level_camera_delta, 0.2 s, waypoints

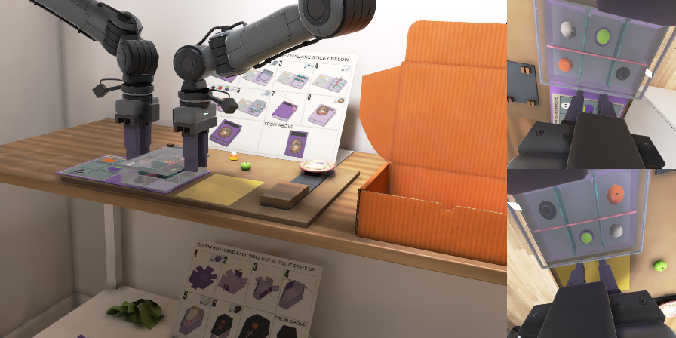R -110 319 1141, 1 100 0, 41 0 91, 28. L -241 318 1201, -1 100 1, -42 0 -91, 29. Base. Camera 376, 1 28 96, 100 -3 0

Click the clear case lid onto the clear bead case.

R495499502501500501500 L502500499500500499499 B500500500
